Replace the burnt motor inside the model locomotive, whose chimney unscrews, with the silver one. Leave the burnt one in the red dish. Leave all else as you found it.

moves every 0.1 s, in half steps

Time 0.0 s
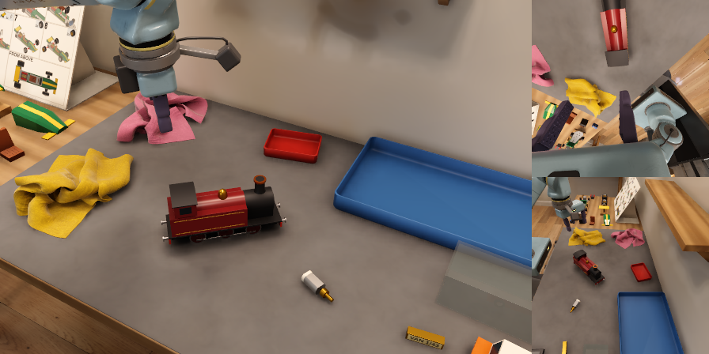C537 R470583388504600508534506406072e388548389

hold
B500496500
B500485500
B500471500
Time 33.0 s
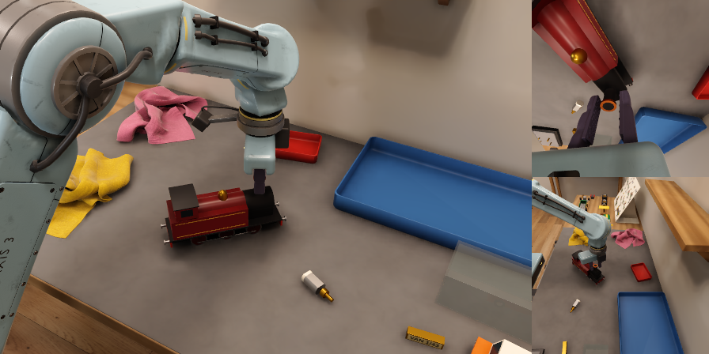C537 R501616404500600500512500599028e459537339

R510498496500610500500
R509500493500610500500
R510500491500608500500
R509500488500610500500
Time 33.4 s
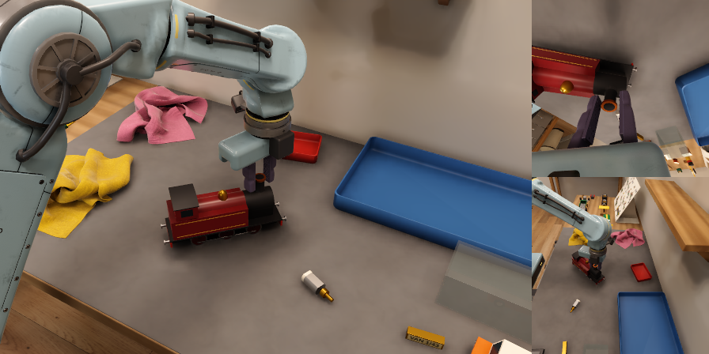C537 R503616403500600500575500566028e455537343

R505500487500608500500
R501500487500608500500
R498500488500604500500e483496504
R497500490501586498500e487498501
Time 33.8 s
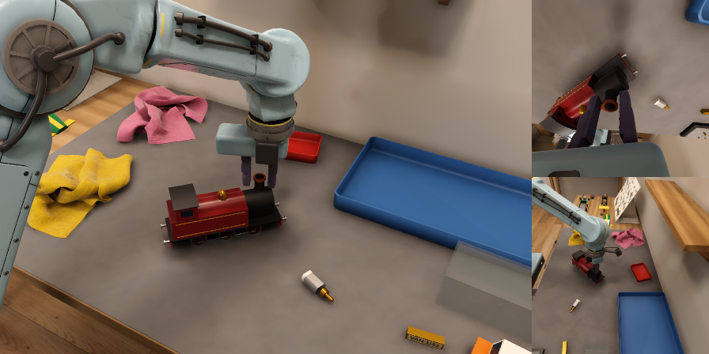C537 R504616400499600500598501480028e451537345

R498500493500562500500
R499500497500532500500
hold
hold
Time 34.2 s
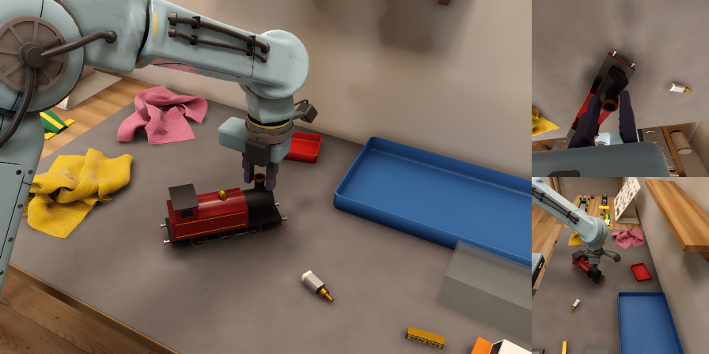C537 R504616399500600500588500452028e449536345

R496500500500498500497
R493500502500498500472
R495500502
R497500501
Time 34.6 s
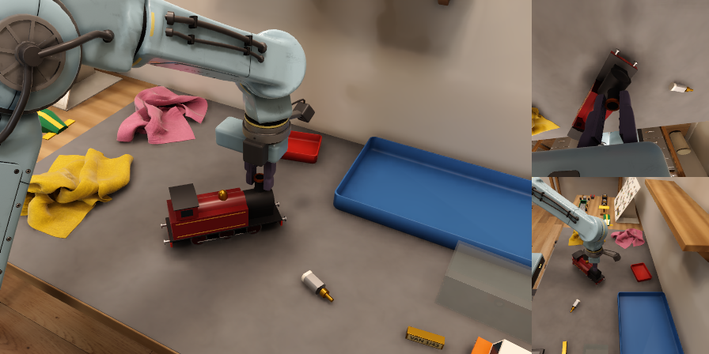C537 R503616399500600500588500453019e449536345

hold
R500500500500496500500
R501500503500472500500
R500500504500444500500
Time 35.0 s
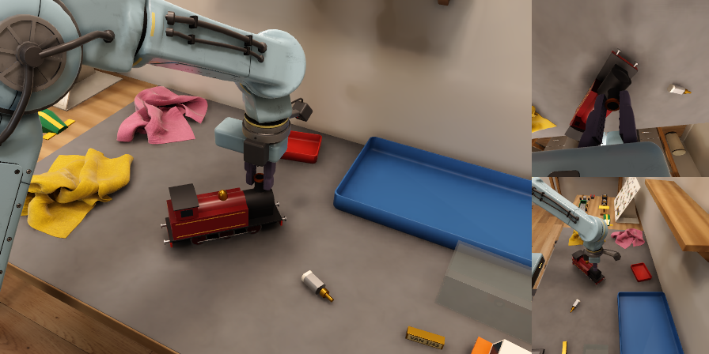C537 R503616399500600500592500461018e449536345

R500500506500418500500
R499500508500400500500
R499500508498394499500
R497500507498392499500
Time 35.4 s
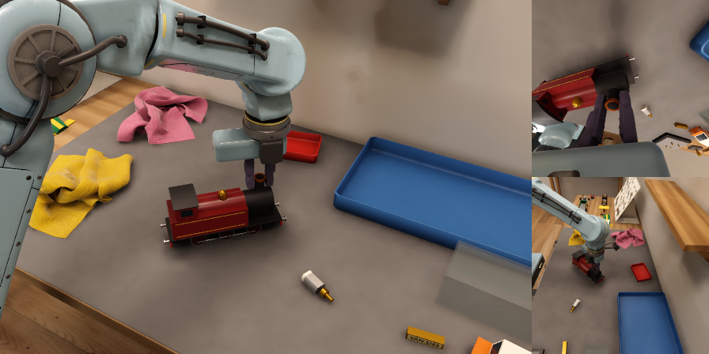C537 R503616401500600500595500531018e453537343

R495500507500394500500
R495500507499392502500
R493500506499392502500e523500485
R492500503500394500500e522500483
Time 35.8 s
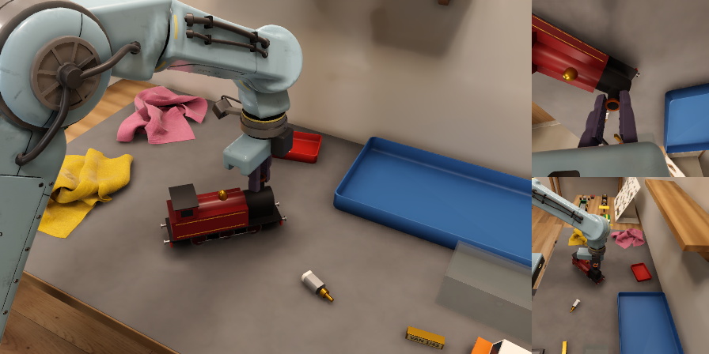C537 R502616402500600500543500590018e457537340

R493500502500394500500
R492500499500394500500
R493500497500392500500
R493500497498392499500
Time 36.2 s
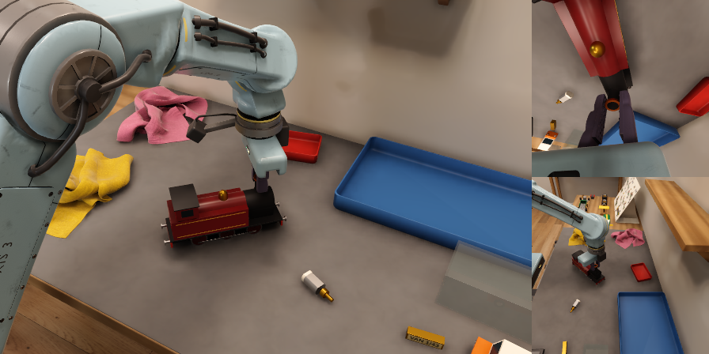C537 R500616402500600500463500593018e460537336

R493500495500394500500
R494500493500394500500
R497500492500390500500
R497500492500392500500e523502479
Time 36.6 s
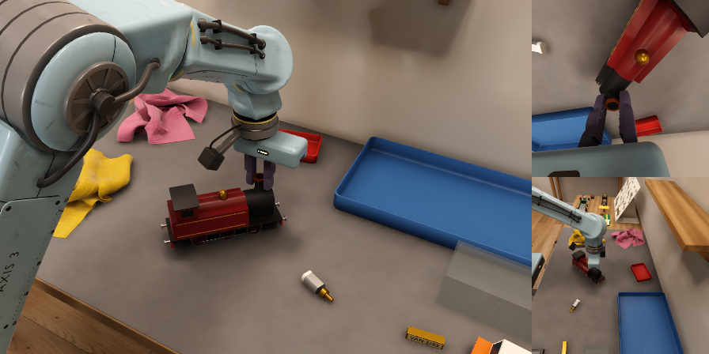C537 R499616401500600500407500536018e463537333

R498500493500394500500
R501500492500394500500
R501500492500392500500
R503500493500394500500
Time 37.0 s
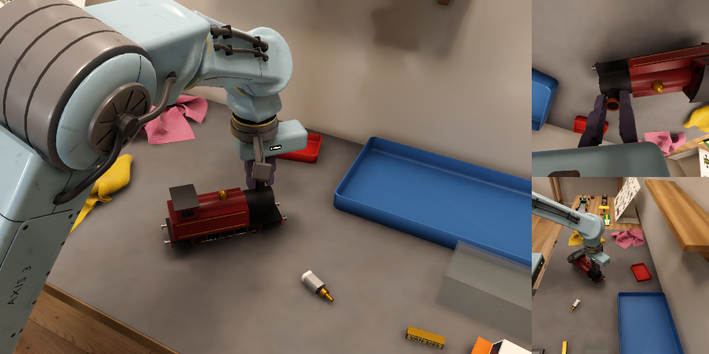C537 R499616399500600500410500457018e467537328

R505500493500400500500
R505500493499396502500
R507500494497396501500e528514483
R505500498498406499500
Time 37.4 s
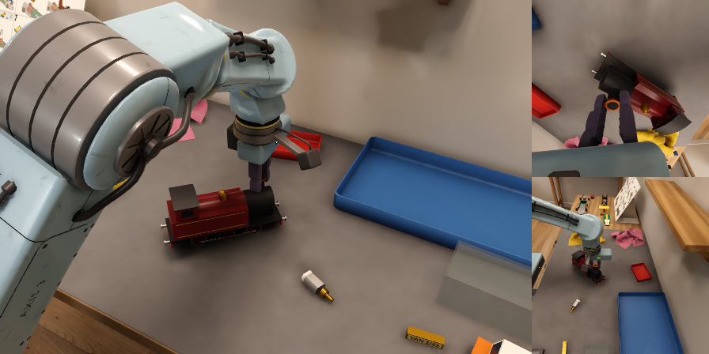C537 R500616398500600500465500406018e472539325

R506498500500424500500
R504498500499452502500
R503496499499480502500
hold
